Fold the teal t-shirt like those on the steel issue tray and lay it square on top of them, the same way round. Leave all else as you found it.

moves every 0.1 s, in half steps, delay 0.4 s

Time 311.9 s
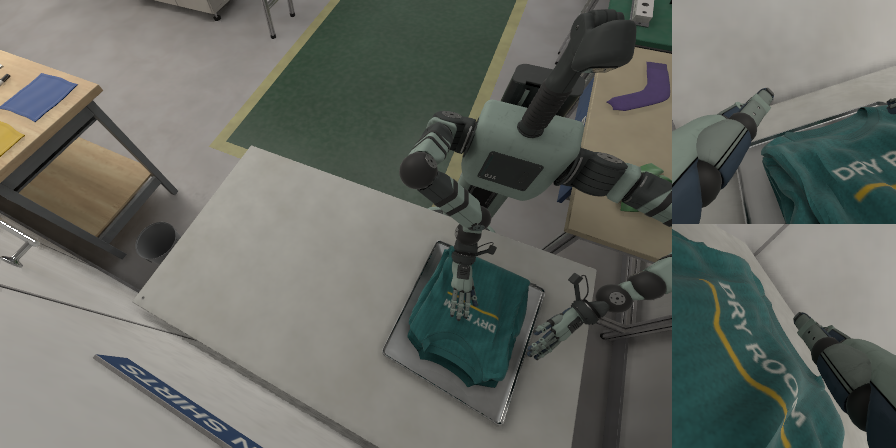C563 R581746310495596473483472405024t547587563i522620581m503629585r485623580e544660363 L621733283438576519551520584023t547413562i522380581m504374589r485378581e725684325

R502544513 L507502517483512483500
R501546504 L505502515484512484500
R499542502 L505504515484512486500
R499530504 L507504517484512486500
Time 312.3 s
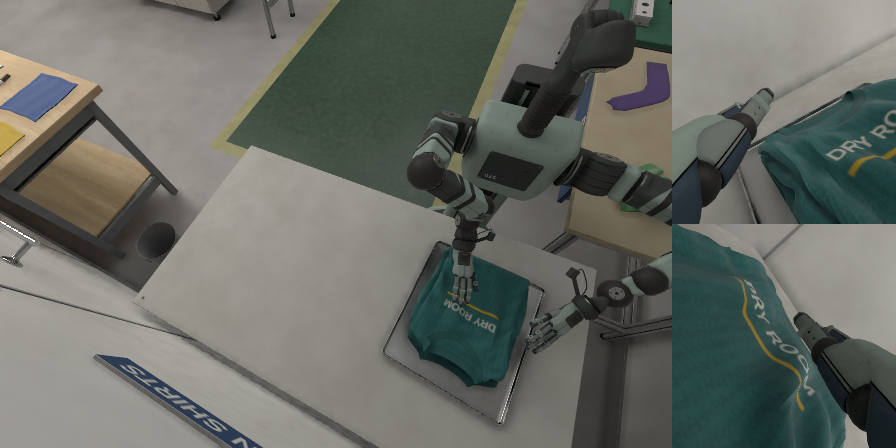C563 R583748319496596472486472405024t547587563i522620581m503629585r485623580e547659362 L622734285447583516559523577023t547413562i522380581m504374589r485378581e725683325

R501518504 L507502517484510484500
L507502517483510483500
L507502517483512483500
R499492504502500501500i500500501m501499502r501499501 L507504517484512484500
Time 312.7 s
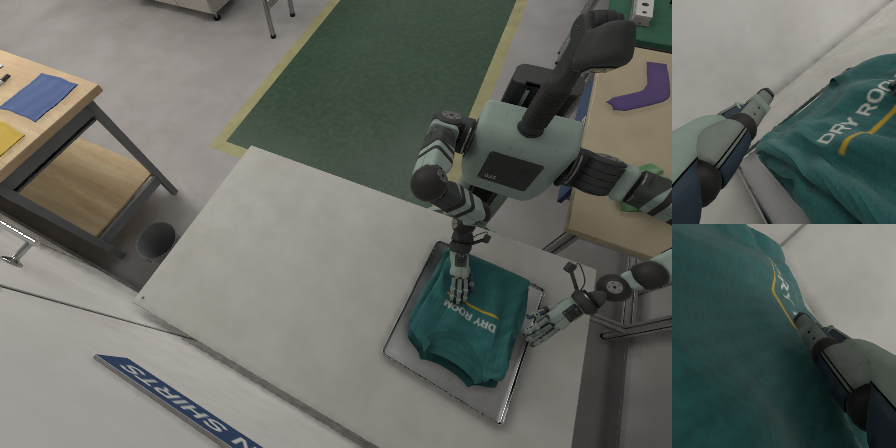C563 R584758320496596473486472405024t547587563i522620581m503629585r485623580e549668357 L625736288460591508570525567023t547413562i522380581m504374589r485378581e726682326

R499480504 L505502515486510487500
R501460504504500499500r501498501 L506502513488508487500
R501442504504500499500r500499501e481456525 L504502512491508490500
R501436504504500499500 L502500511492506493500e497506497
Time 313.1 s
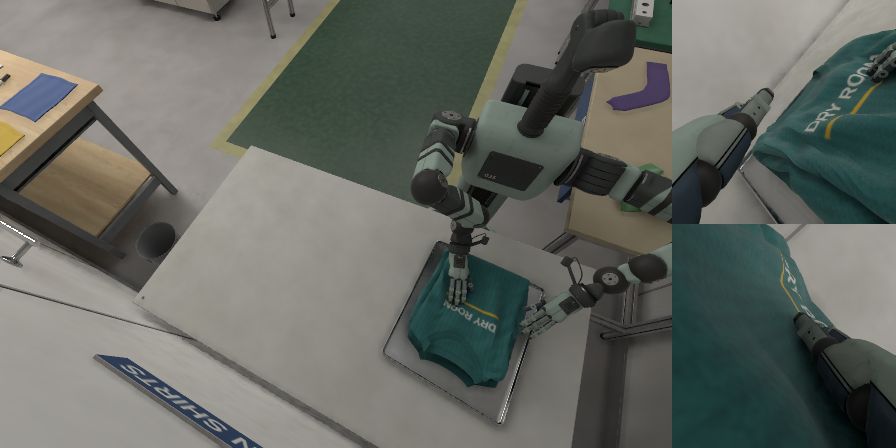C563 R584759320496596472486472405025t547587563i522620581m503629584r485624580e550669357 L627737291470595500577524559023t547413562i522380581m504374589r485378581e725681326

R501438504504500499500i500500499 L501500509494504494500e499504497
R501452503504500499500m500500499 L502502507496504494500
R499470502 L501500504497502497500
R499486502
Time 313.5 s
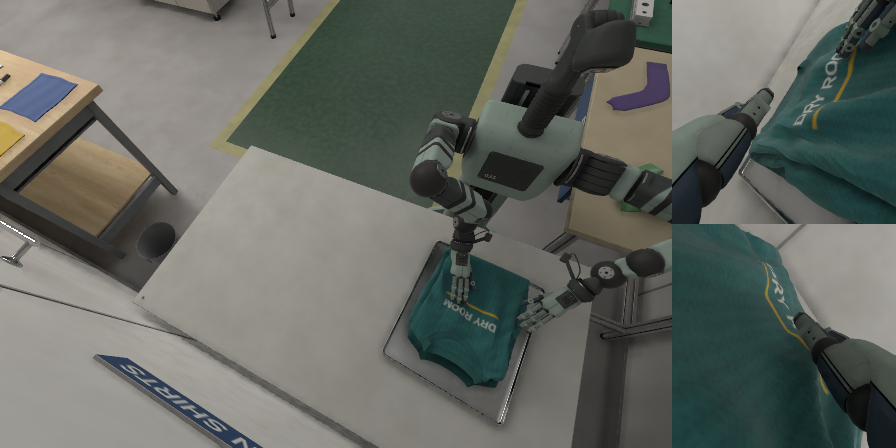C563 R584750320496597475486475404025t547587563i522620582m504628586r485622581e547659362 L628738293479597492583522551023t547413562i522380581m504374589r485378581e725681326

hold
Ri500500501
hold
Rm500500501 B499500500
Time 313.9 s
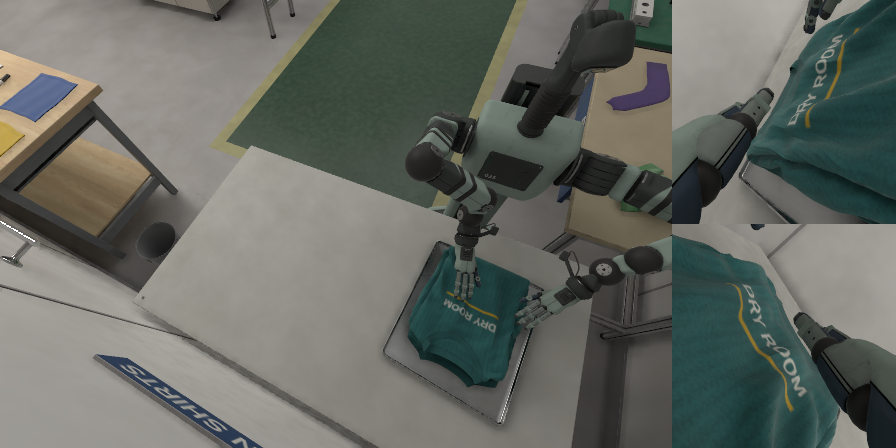C563 R584741320496597477486477404024t547587563i522620581m504628586r485622582e545654366 L629738294482598489585521549023t547413562i522380581m504374589r485378581e725681325

B490500500
B475500500
Ri500500499 L503494510 B461500500
B453500499
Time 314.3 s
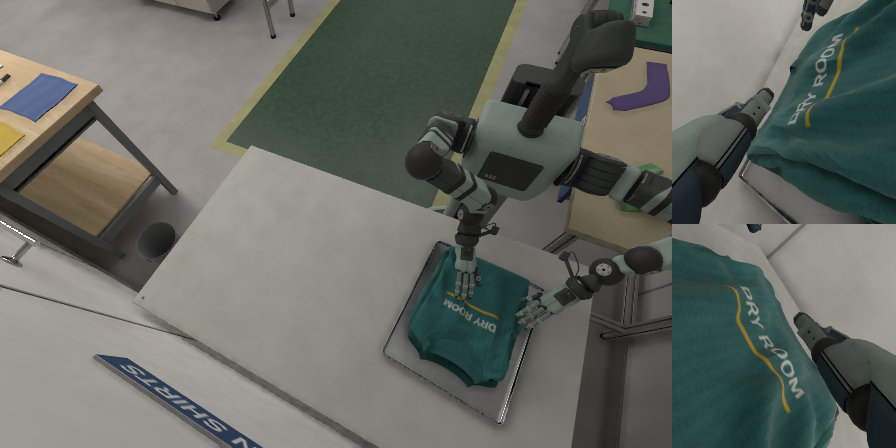C563 R584741320496597477486477404025t547587563i522620582m504628585r485622582e545654366 L629738294482598490585521549023t547413562i522380581m504374589r485378581e725681326

Rm500500499 B453500499
B462500500
B477500500
Ri500500501
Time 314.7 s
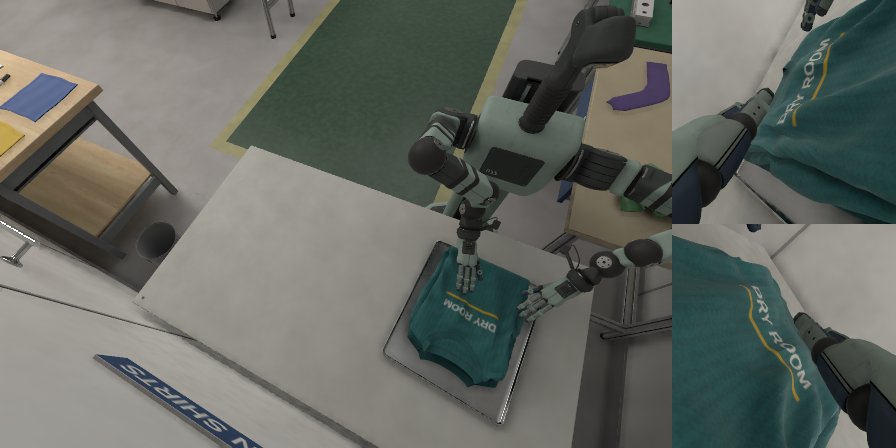C563 R588742328497597478486478404024t547587563i522620582m504629586r485622582e550653374 L633739302482598490585520549023t547413562i522380581m504374589r485378581e730681334

hold
Rm500500501
hold
hold
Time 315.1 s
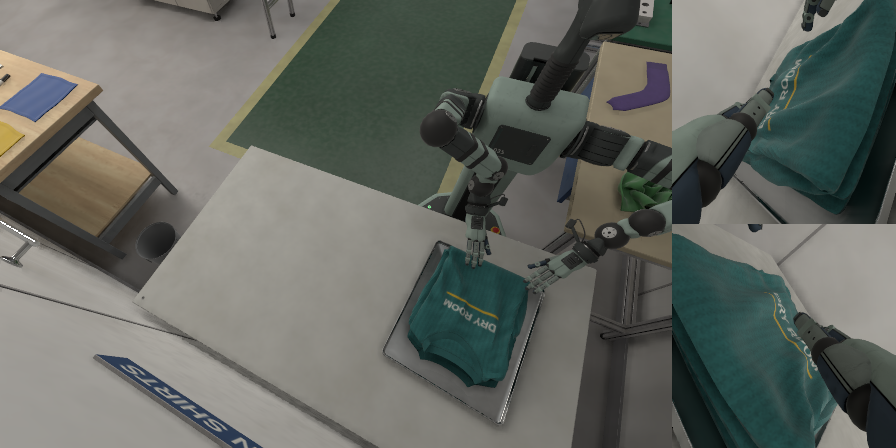C563 R596741345496597477486477404025t547587563i522620581m504628585r485622582e556654390 L641737319482598489585521548023t547413562i522380581m504374589r485378581e736681349

Ri500500499
hold
Rm500500499
hold
